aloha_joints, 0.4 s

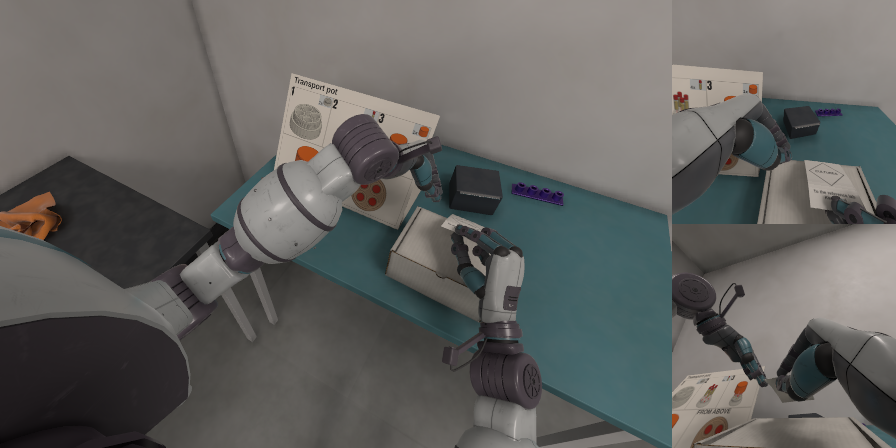R joints -1 6 -13 118 132 -14 -97, 569 3 189, 71 69 -17, 42 -22 88, 0, tips 22 44 152, 26 61 154, 8 54 81. L joints 32 28 -22 123 27 -80 66, 650 86 192, 15 -55 -82, -96 -28 1, 0, tips 22 -51 153, 25 -67 156, 9 -54 85. Torso joints 549. Base. Head 29 50. Camera 121 37 674, 56 31 -77, 48 -88 0
[0.566, 0.487, -0.391, 2.149, 0.466, -1.390, 1.154, 0.00, 0.022, -0.051, 0.153, 0.025, -0.067, 0.156, 0.009, -0.054, 0.085, -0.017, 0.097, -0.235, 2.056, 2.308, -0.249, -1.687, 0.00, 0.022, 0.044, 0.152, 0.026, 0.061, 0.154, 0.008, 0.054, 0.081, 0.549, 0.000, 0.000, 0.000, 0.503, 0.881]

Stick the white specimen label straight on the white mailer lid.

[0.564, 0.488, -0.391, 2.147, 0.466, -1.388, 1.153, 0.00, 0.022, -0.053, 0.152, 0.026, -0.064, 0.155, 0.009, -0.054, 0.085, -0.004, 0.097, -0.235, 2.041, 2.309, -0.247, -1.686, 0.00, 0.022, 0.050, 0.150, 0.027, 0.056, 0.152, 0.008, 0.055, 0.079, 0.550, 0.000, 0.000, 0.000, 0.502, 0.881]
